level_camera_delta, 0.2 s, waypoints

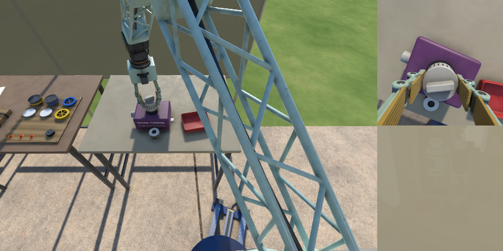R -211 672 679, 0 100 0, 96 0 26, 72. Base. Camera 832, 0 79 61, 100 0 0

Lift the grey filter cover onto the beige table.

R500474500500500500491 B500500500
